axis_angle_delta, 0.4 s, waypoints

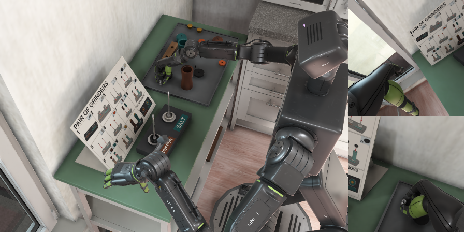R 639 -264 805, 7 37 -93, 100 -8 5, 2, tips 15 34 124, 16 57 126, 6 44 69, -10 40 61, -21 40 55. L 475 369 1025, 0 0 -100, -100 0 0, 96, tips 15 12 123, 21 -106 124, 4 -106 125, -13 -107 122, -28 -104 102. Base. Camera 135 848 2085, 23 -58 -78, -93 -36 0

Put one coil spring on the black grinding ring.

right position: -0.6 2.2 4.0; rotation: 0.00 -0.02 1.00 0.2; gripper: 0.0; thumb: 0.1 0.8 -0.2; index: 0.1 -0.9 -0.3; middle: 0.0 0.0 -0.3; ring: 0.0 0.0 -0.3; little: 0.0 0.0 -0.2
left position: 0.0 0.0 0.0; rotation: -1.00 0.09 0.01 0.1
base: 0.0 0.0 0.0
